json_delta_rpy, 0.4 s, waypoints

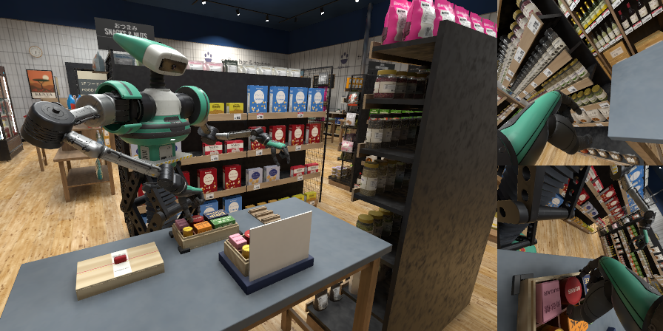R 297 -136 83, 29 12 -95, -30 95 4, 40, tips 15 9 124, 15 84 125, 7 43 74, -10 41 64, -22 39 58. L 445 415 186, 35 0 -94, -94 2 -35, 27, tips 15 -18 125, 15 -76 126, 6 -43 74, -10 -40 66, -21 -39 59. Base. Camera 892 -828 518, -45 85 -26, 88 47 1

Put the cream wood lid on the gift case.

{"right": {"position": {"x": -3.5, "y": -1.9, "z": 38.0}, "thumb": {"thumb_x": 0.0, "thumb_y": -0.6, "thumb_z": 0.0}, "index": {"index_x": -0.2, "index_y": -0.8, "index_z": 0.0}, "middle": {"middle_x": 0.0, "middle_y": 0.5, "middle_z": -0.6}, "ring": {"ring_x": 0.0, "ring_y": -1.0, "ring_z": 1.6}, "little": {"little_x": 1.0, "little_y": 0.0, "little_z": 2.0}}, "left": {"position": {"x": 0.4, "y": 0.5, "z": 0.5}, "thumb": {"thumb_x": 0.1, "thumb_y": 0.4, "thumb_z": 0.0}, "index": {"index_x": 0.0, "index_y": 1.1, "index_z": -0.1}, "middle": {"middle_x": 0.0, "middle_y": -0.1, "middle_z": 0.1}, "ring": {"ring_x": 0.0, "ring_y": 0.1, "ring_z": -0.4}, "little": {"little_x": 0.2, "little_y": 0.0, "little_z": 0.1}}, "base": {"forward": 0.3, "left": 0.3, "turn_left": 0.0}}
